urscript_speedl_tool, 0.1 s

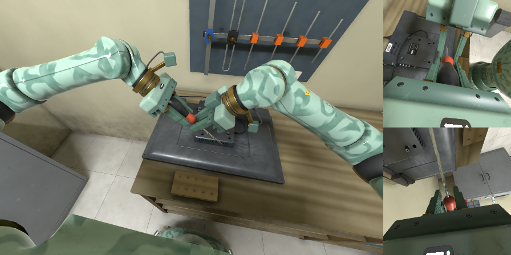R 14 324 264, -66 74 13, -20 -1 -98, 30. L -15 301 270, 69 71 -15, -20 -1 -98, 35. Base. Head 11 53. Camera 1262, 0 80 60, 100 0 0

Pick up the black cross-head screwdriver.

speedl(in_tool([0.011, 0.006, -0.172, 0.00, 0.00, 0.00]), a=5) # right
rq_move(186) # right
speedl(in_tool([0.000, 0.000, 0.000, 0.00, 0.00, 0.00]), a=5) # left
rq_move(255) # left
set_base([0.000, 0.000, 0.00])
set_head([0.00, 0.00])
